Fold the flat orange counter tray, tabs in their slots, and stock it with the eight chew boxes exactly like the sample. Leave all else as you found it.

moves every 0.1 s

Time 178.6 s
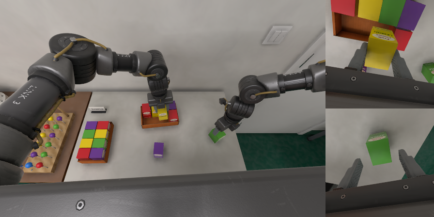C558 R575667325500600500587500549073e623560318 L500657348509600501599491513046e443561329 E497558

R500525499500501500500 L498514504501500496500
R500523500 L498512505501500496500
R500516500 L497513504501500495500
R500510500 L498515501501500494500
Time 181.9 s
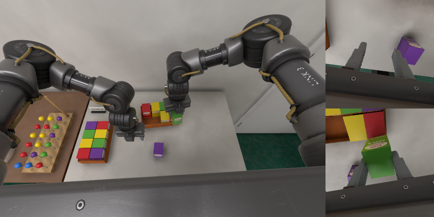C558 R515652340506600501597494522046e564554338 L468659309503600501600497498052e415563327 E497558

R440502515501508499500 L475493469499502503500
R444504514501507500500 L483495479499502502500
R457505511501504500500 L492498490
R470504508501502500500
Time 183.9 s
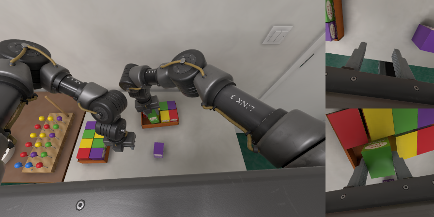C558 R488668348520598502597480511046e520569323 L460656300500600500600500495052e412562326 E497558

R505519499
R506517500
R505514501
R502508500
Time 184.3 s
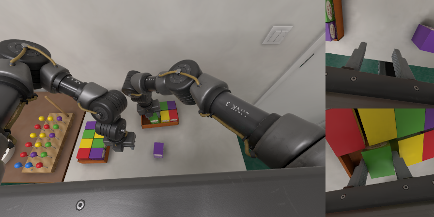C558 R490675348521598502597479511046e519574320 L460656300500600500600500495052e412562326 E497558

hold
hold
hold
R500500500500500500506 L500500500500500500521
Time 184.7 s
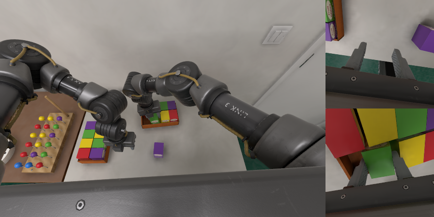C558 R490676348521598502597479511046e519575320 L460657300500600500600500495052e412562326 E497558

hold
hold
hold
R500498500
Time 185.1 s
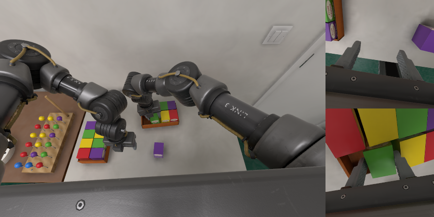C558 R490676348521598502597479511052e519575320 L460657300500600500600500495073e412562326 E497558

R500486500 L501499500
R501473501
R503469502
R507474503499500501500 L502500500
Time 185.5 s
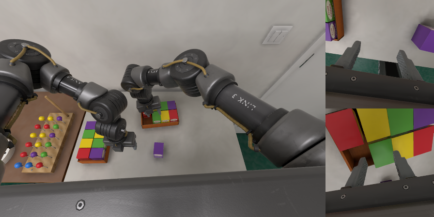C558 R490666349521598503597479512052e522568324 L460656300500600500600500495073e412562326 E497558

R520483511499500502500 L511503501
R535490521499500504500e541485522 L524505502
R546496527499500506500 L542508504
R550497529499500508500 L555510506
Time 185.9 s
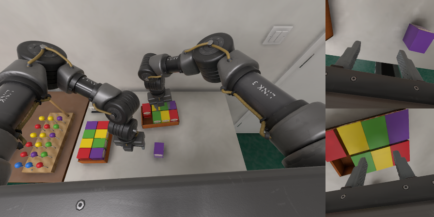C558 R505663357515599501598485512052e538562332 L472659301500600500600500495073e422564328 E497558

R551494529499500509500 L560512506500501500500
R548491528499500510500 L557511505
R544489525499500508500 L545509503
R539488523500500506500 L533506502e532503497
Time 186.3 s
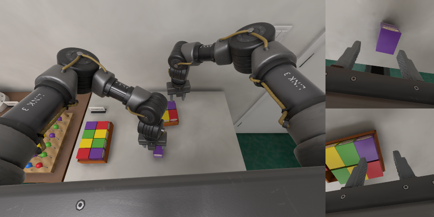C558 R523659368503600500599497512052e561558337 L493663303499600500600501494073e442569328 E497558

R530490518500500504500 L517503501
R520494512 L506501501
R511497507
hold
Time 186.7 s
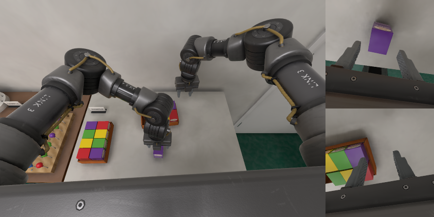C558 R531657373500600500599500512052e570556337 L496664303500600500600500494073e447569327 E497558

hold
hold
hold
L500503500
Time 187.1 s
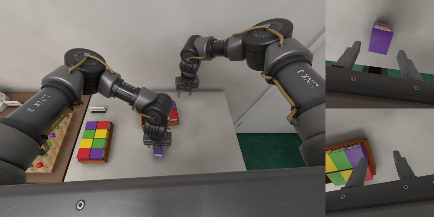C558 R531657373500600500599500512052e570556337 L496664303500600500600500494073e447569327 E497558

L500508500
L499517500
L500522500
L500525500
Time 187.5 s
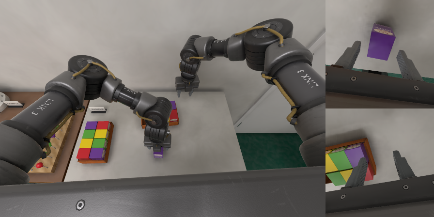C558 R531657373500600500599500512052e570556337 L496671304500600500600500494073e447574326 E497558

L500522500
L500517500501500500500
L500510500
L500505500
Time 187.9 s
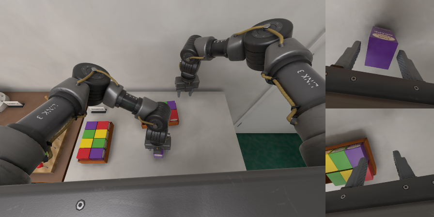C558 R531657373500600500599500512052e570556337 L496677304500600500600500494073e447579324 E497558

L500501500
hold
hold
L500500500500500500471
hold
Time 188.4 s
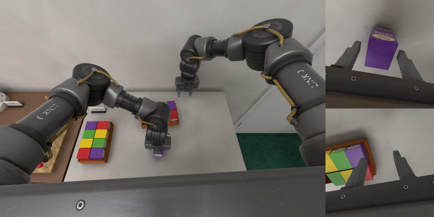C558 R531657373500600500599500512052e570556337 L496677304500600501600500494068e447579324 E497558

hold
hold
hold
hold
L499495502
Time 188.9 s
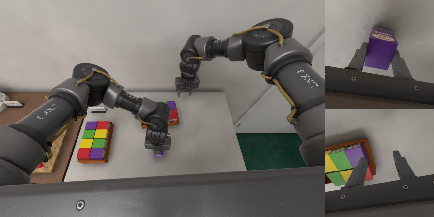C558 R531657373500600500599500512052e570556337 L496677304500600500600500494046e447579324 E497558

L497487507
L494474515500499499500
L490461523500498499500
L487452529500497499500
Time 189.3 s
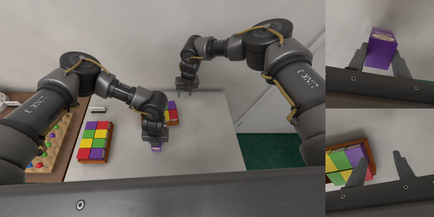C558 R531657373500600500599500512052e570556337 L493665311501600501600499496046e442572327 E497558

L486451532500497500500
L484461538500495499500e475463507
L480478547500493499500e471475503
L478493553500491498500e471488500
